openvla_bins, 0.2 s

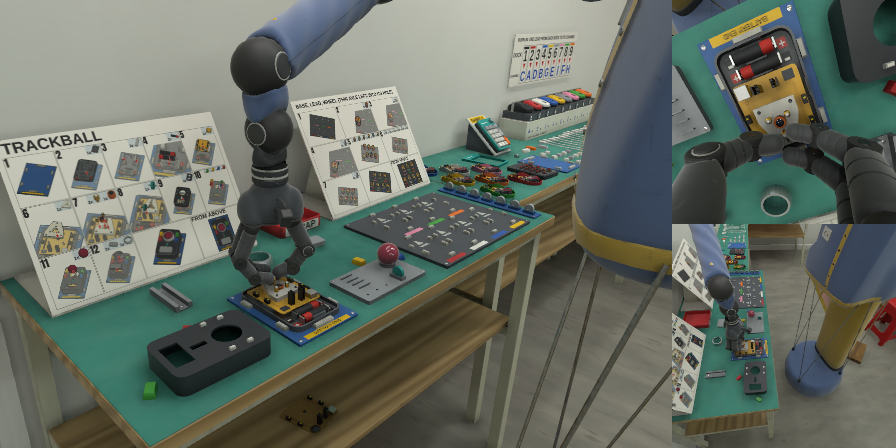R -112 94 956, -2 92 39, -93 12 -34, 0, tips 0 -12 159, 15 11 161, -15 9 159. Camera 483, 3 -92 -38

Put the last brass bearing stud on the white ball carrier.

129 131 129 128 128 128 0 128 128 128 128 128 128 128 128 128
